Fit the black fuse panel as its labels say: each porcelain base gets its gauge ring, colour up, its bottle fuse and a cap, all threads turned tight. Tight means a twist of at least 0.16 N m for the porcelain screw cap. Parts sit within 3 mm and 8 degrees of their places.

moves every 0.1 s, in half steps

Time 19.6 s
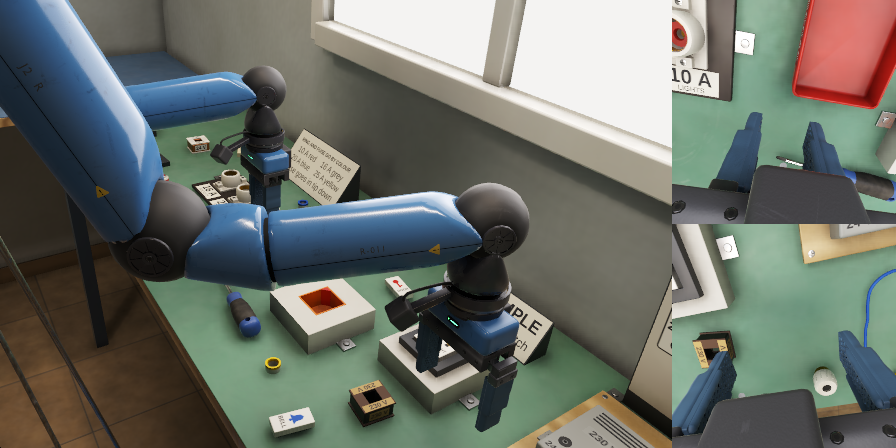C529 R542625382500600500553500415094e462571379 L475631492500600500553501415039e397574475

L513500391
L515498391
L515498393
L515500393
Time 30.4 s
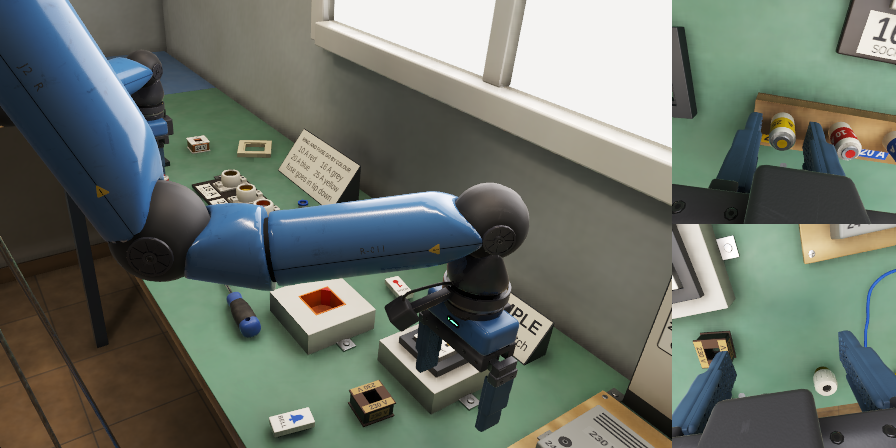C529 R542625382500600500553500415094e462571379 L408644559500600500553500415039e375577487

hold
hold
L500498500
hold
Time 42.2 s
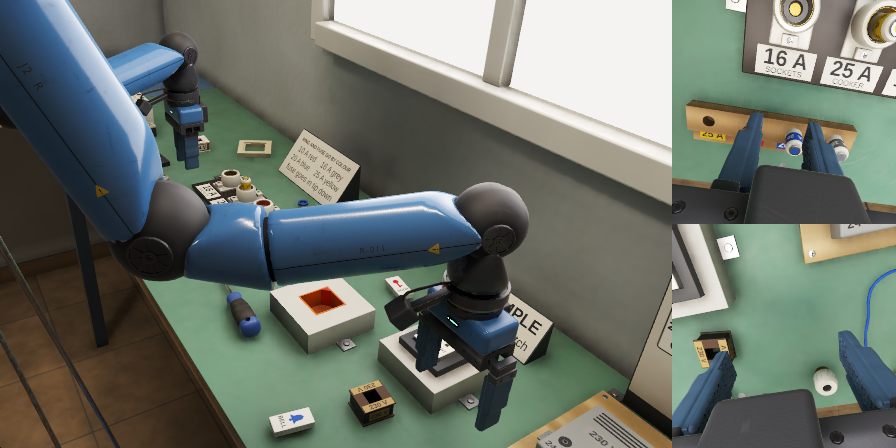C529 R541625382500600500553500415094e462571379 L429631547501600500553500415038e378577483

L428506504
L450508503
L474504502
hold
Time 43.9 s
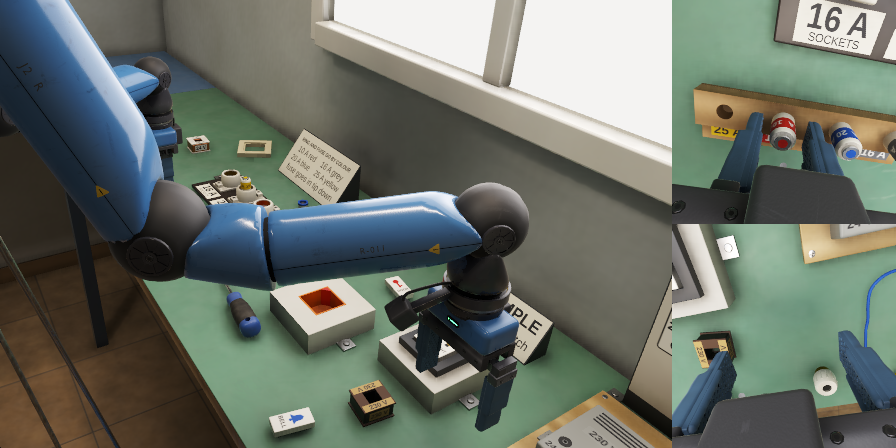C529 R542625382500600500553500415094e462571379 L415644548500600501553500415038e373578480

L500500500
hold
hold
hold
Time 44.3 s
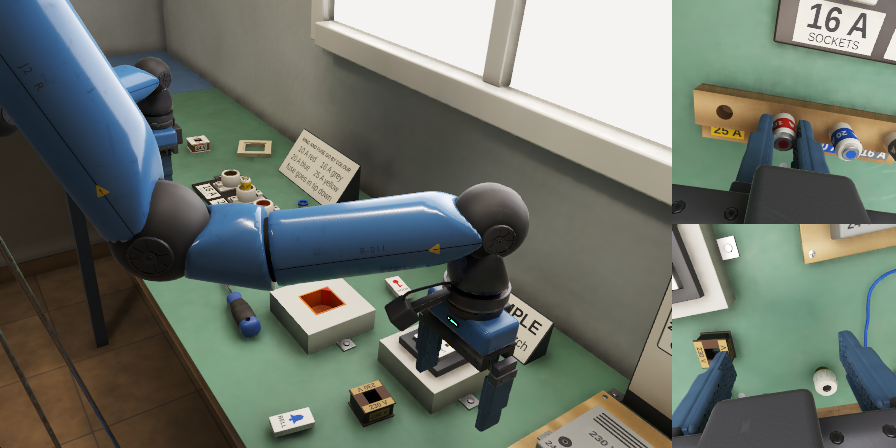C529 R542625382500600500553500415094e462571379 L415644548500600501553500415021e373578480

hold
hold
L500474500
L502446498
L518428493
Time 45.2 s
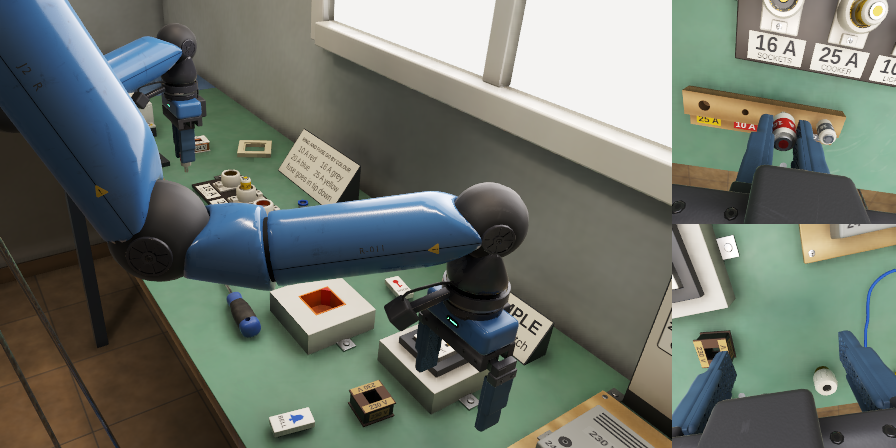C529 R541625382500600500553500415094e462571379 L432626541499600500553501415021e378577482

L602498464
L600500464
L601500462
L601500462
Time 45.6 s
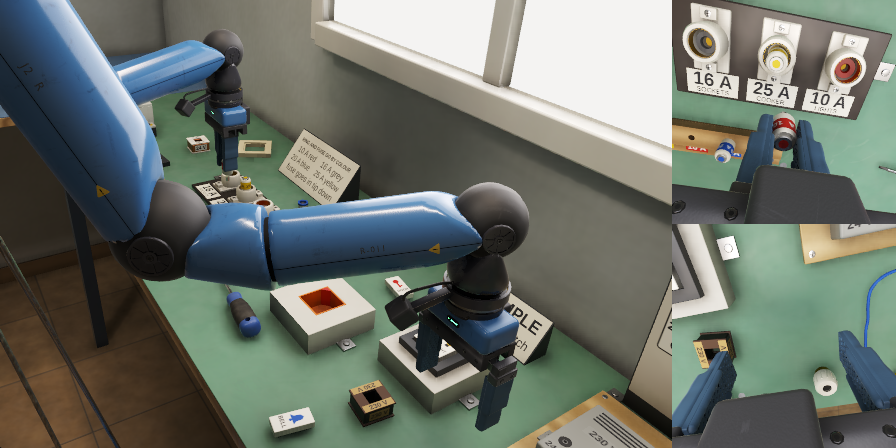C529 R542625382500600500553500415094e462571379 L455626533499600500553501415021e389575486

L596500464
L578498473
L557498481
L529498490
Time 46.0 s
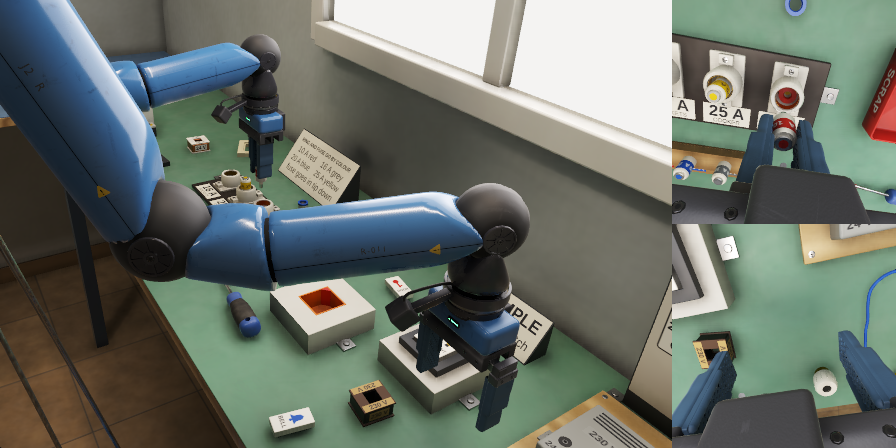C529 R542625382500600500553500415094e462571379 L471626527499600500553500415021e401570488

L506498496
L498500500
hold
L498502500
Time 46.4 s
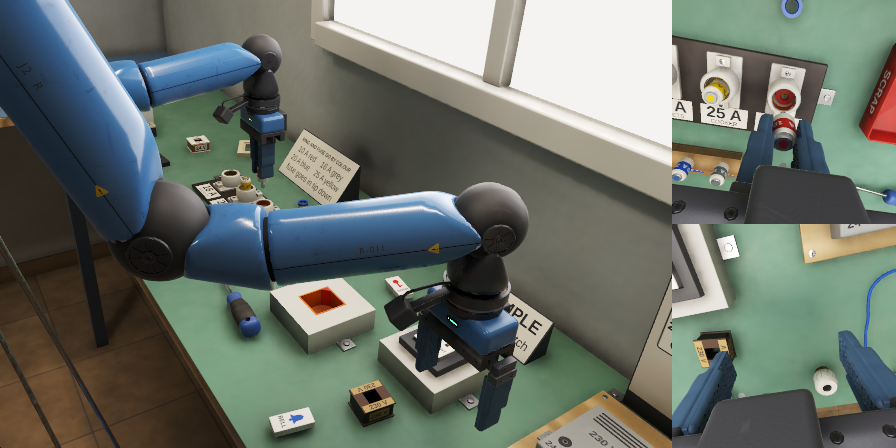C529 R541625382500600500553500415094e462571379 L471626527500600500553500415021e401570488

L500520500
L498540500
L498544500
L498542500
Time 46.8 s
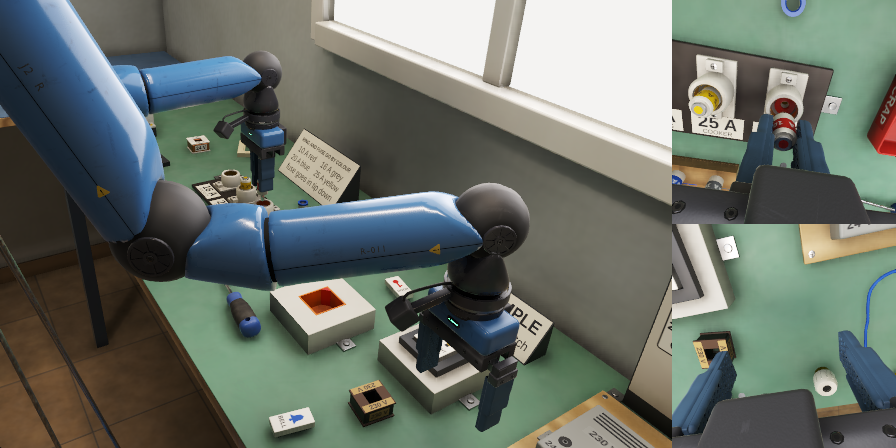C529 R542625382500600500553500415094e462571379 L471635527499600500553500415021e401570488

L500536500
L500528500
L500522500
L500516500500500498517
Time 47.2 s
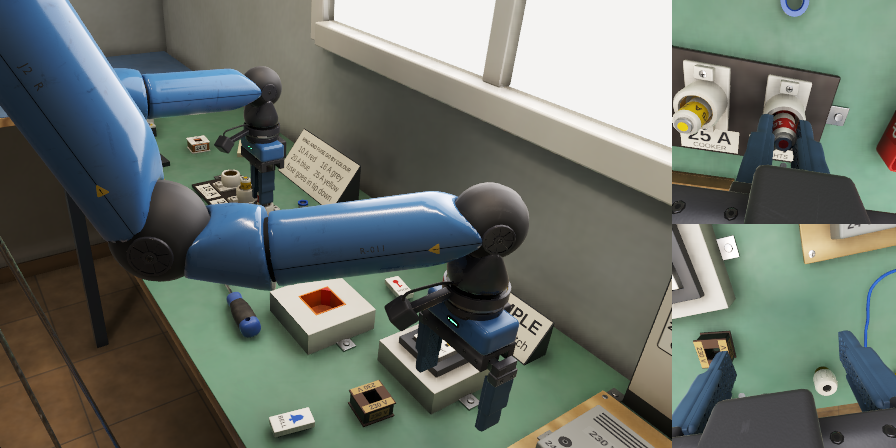C529 R542625382500600500553500415094e462571379 L471641527500600500553500415021e402570489

L500508500
hold
hold
hold
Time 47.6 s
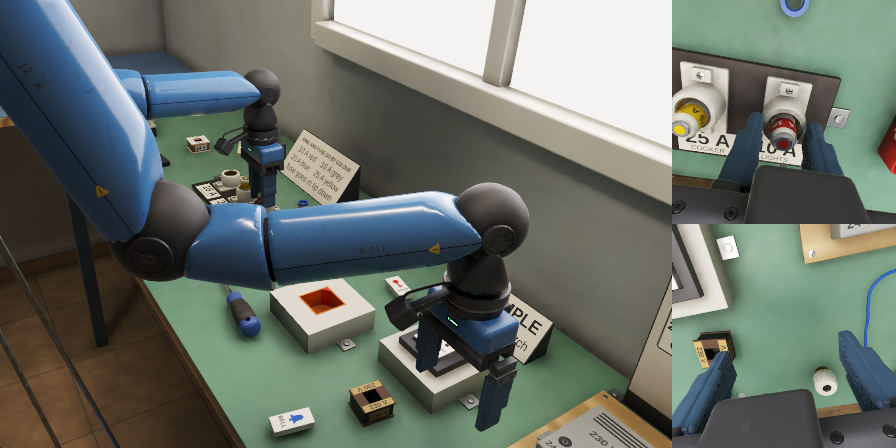C529 R542625382500600500553500415094e462571379 L471642527500600500553500415038e402570489

hold
hold
hold
L500474500
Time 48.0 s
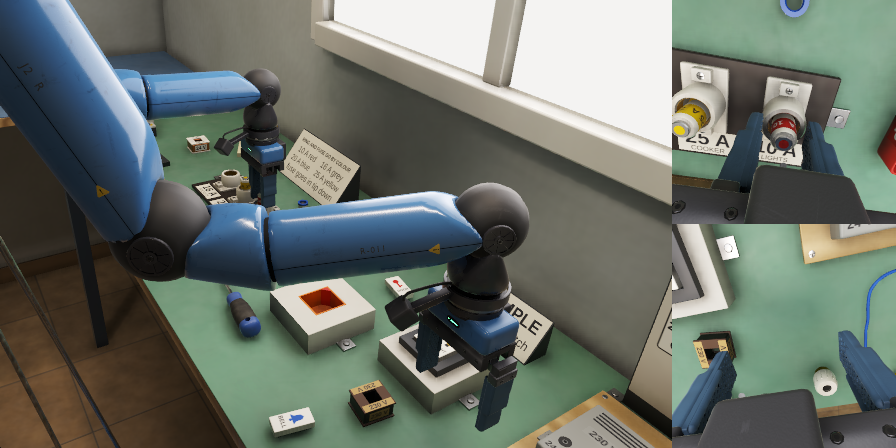C529 R542625382500600500553500415094e462571379 L471641527500600500553500415038e402570489

L492450500
L458452495
L420466493
L398480492
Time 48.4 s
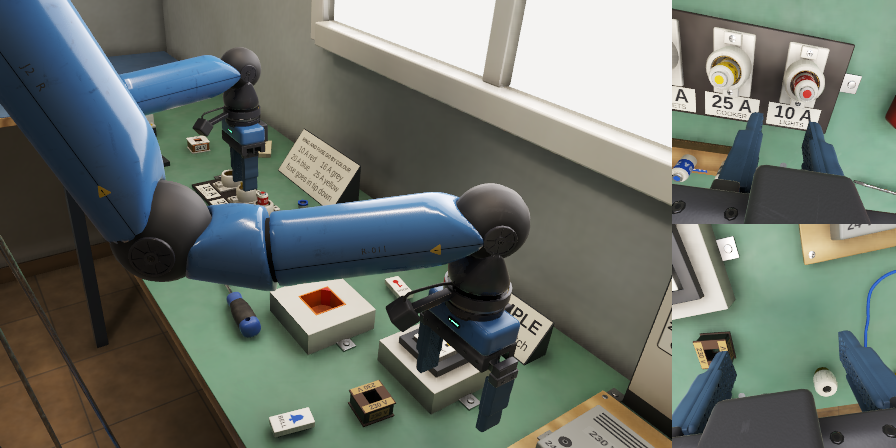C529 R542625382500600500553500415094e462571379 L459631526501600500553500415038e393574485

L390492491
L390500491500500502500
L396504492
L416508493
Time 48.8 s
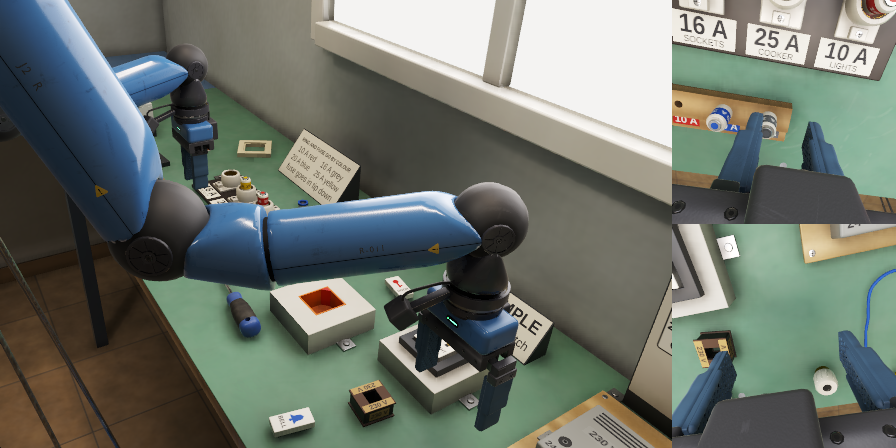C529 R541625382500600500553500415094e462571379 L436631525500600500553500415038e375578476

L442508494
L470506498
hold
L500500500
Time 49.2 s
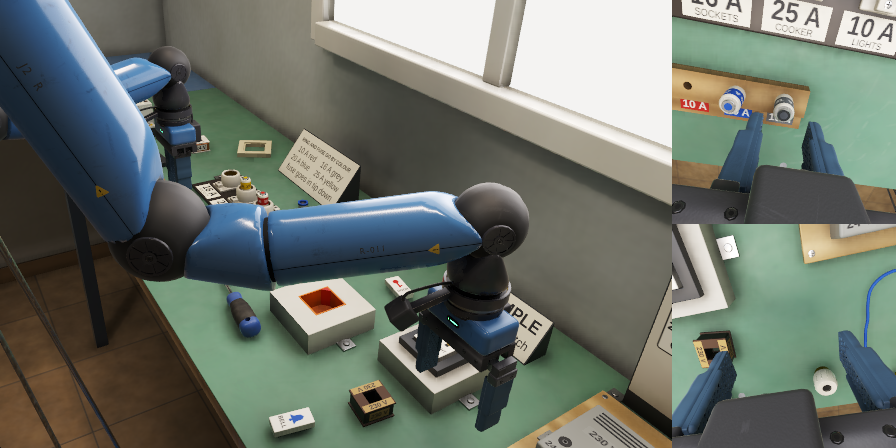C529 R542625382500600500553500415094e462571379 L430632524500600500553500415038e370579472

hold
hold
hold
L500520500
L500540500
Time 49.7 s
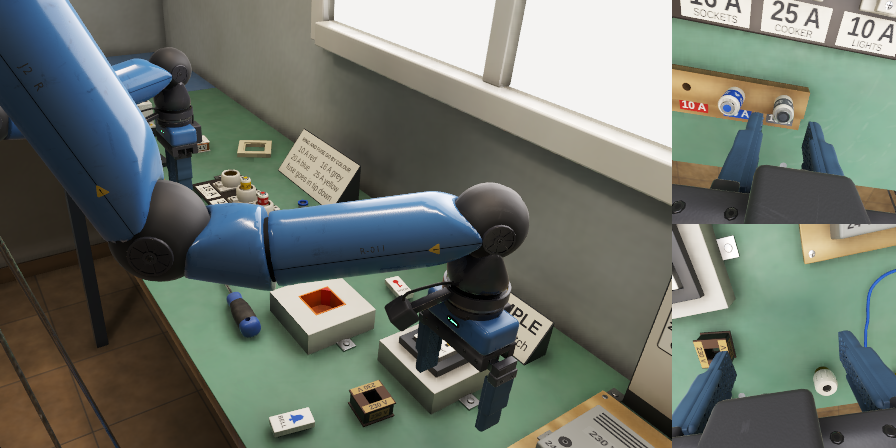C529 R542625382500600500553500415094e462571379 L430634524500600500553500415038e370579472

L500544500
L500540500
L500528500
L500516500
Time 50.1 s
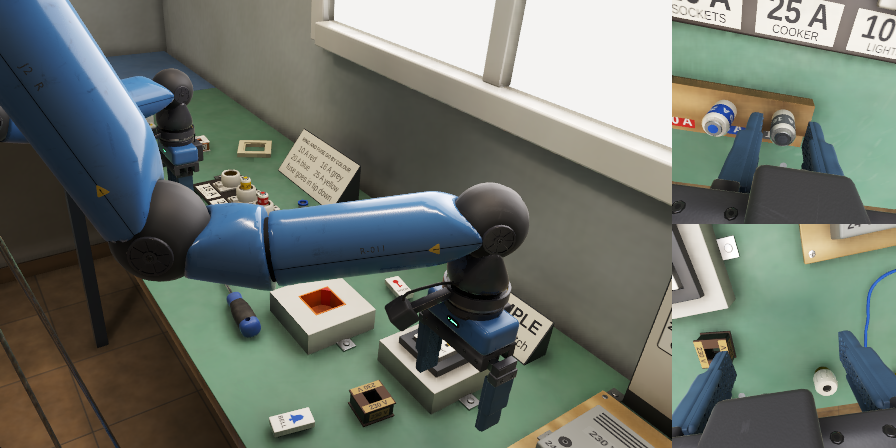C529 R542625382500600500553500415094e462571379 L430643524500600500553500415038e370579472

L500508500
hold
hold
L500498500500502500462
hold
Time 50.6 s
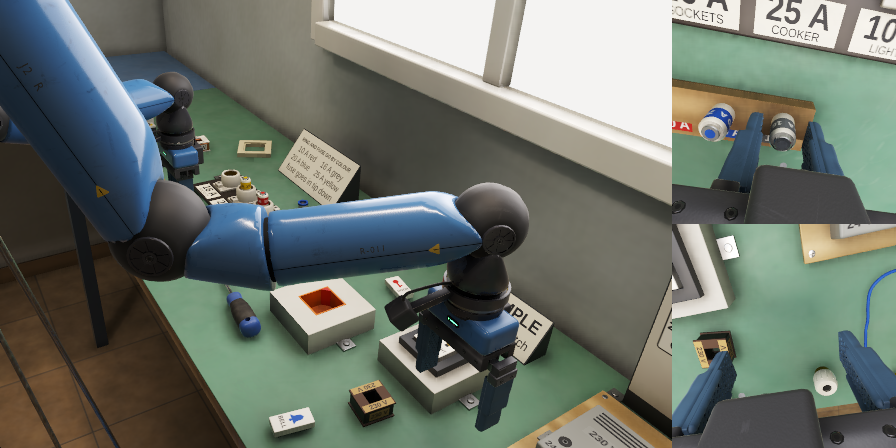C529 R542625382500600500553500415094e462571379 L430644524500600500553500415038e370579472

hold
hold
hold
hold
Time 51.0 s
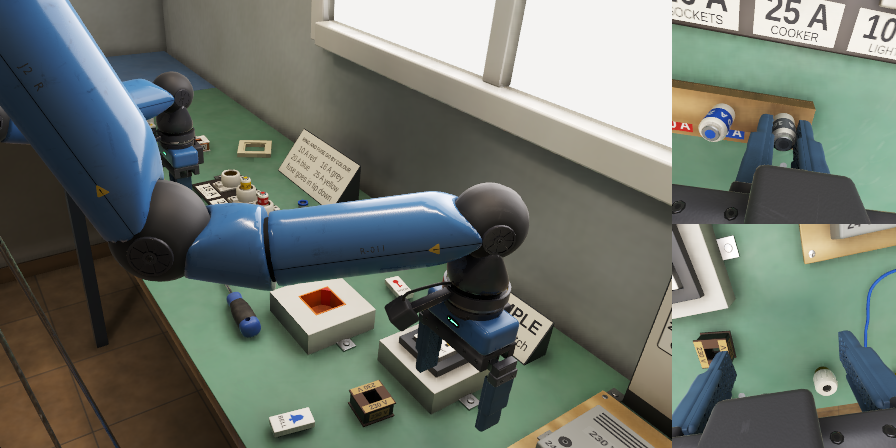C529 R542625382500600500553500415094e462571379 L430644524500600500552500415021e370579472

hold
hold
L498476500
L500452502
L505432512
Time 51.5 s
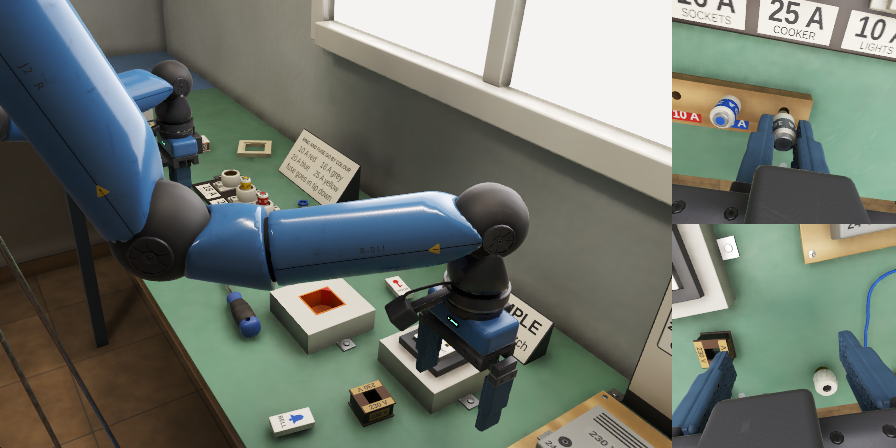C529 R542625382500600500553500415094e462571379 L430637525500600500552500415021e370579472

L514424527
L527444552
L538472574
L545488585
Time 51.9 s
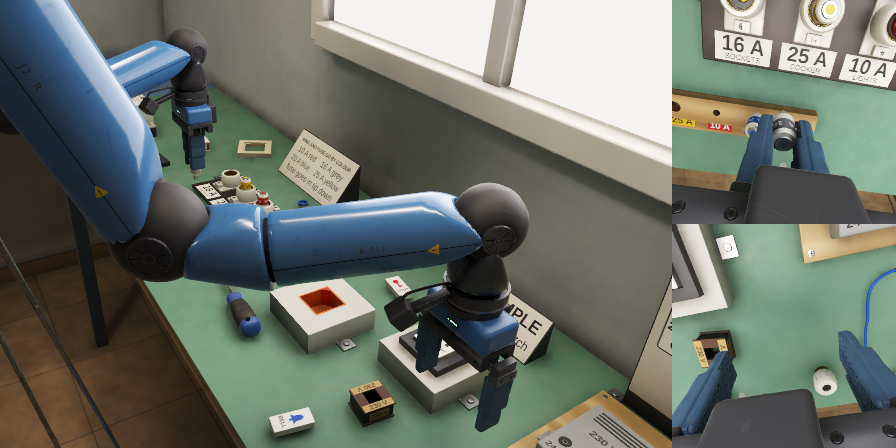C529 R541625382500600500553500415094e462571379 L437626538500600500552500415021e379577481

L545496587
L543500587
L541498583
L534496566
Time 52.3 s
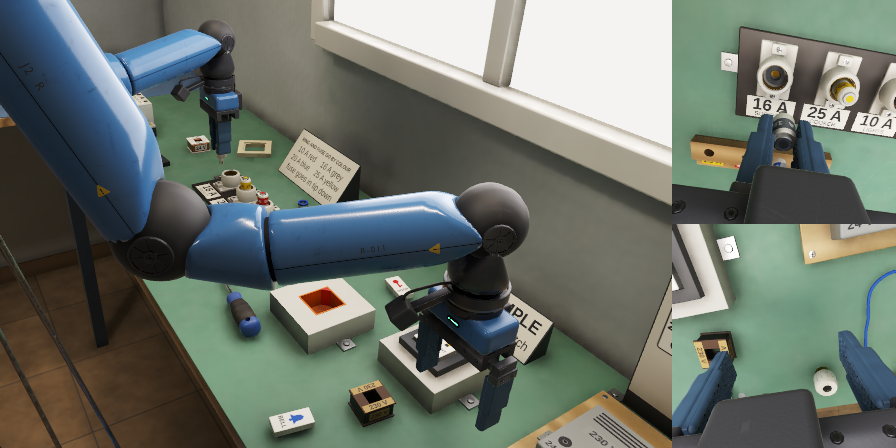C529 R542625382500600500553500415094e462571379 L447626556500600499552500415021e392571496

L525498548
L513500525
hold
hold
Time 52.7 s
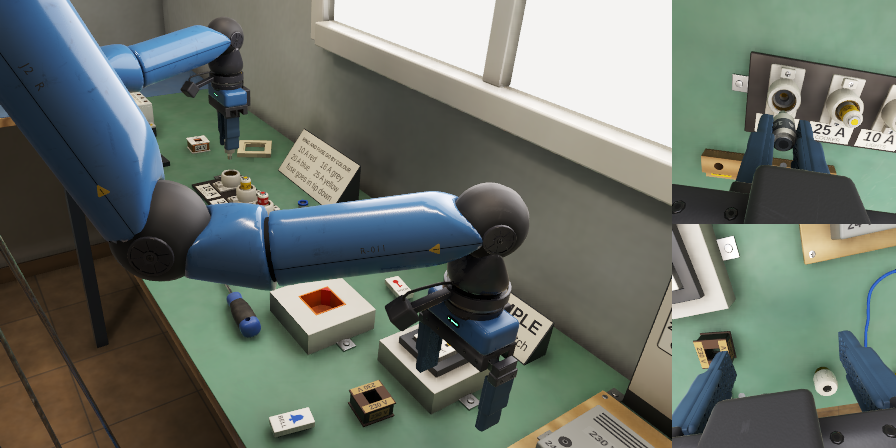C529 R542625382500600500553500415094e462571379 L449626561500600500552500415021e396568502

hold
hold
L500520500
L500540500
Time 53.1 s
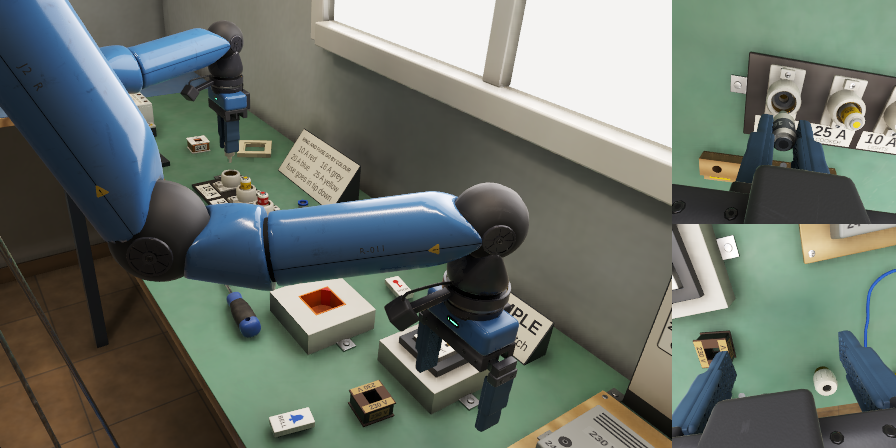C529 R542625382500600500553500415094e462571379 L449630561500600500552500415021e396568502

L500544500
L500540500
L500536500
L498530498
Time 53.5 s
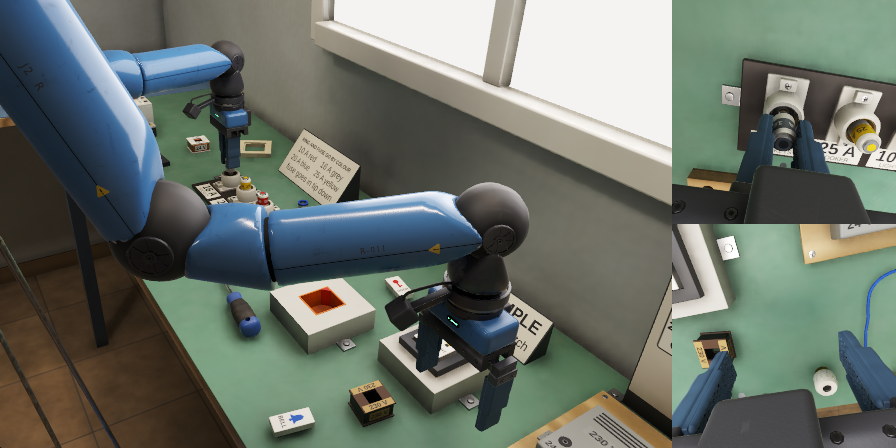C529 R542625382500600500553500415094e462571379 L449638561500600500552500415021e397567502

L498522498
L498516500500498500517
L500508500
hold
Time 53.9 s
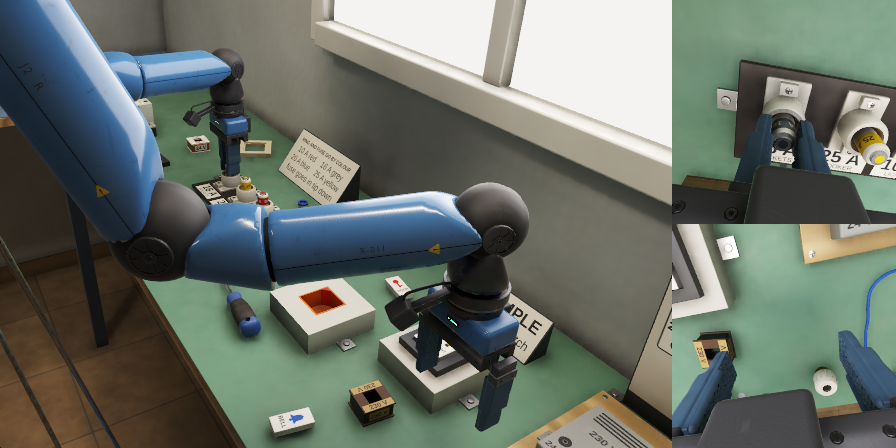C529 R542625382500600500553500415094e462571379 L449641561500600500553500415030e397567503

hold
hold
hold
hold
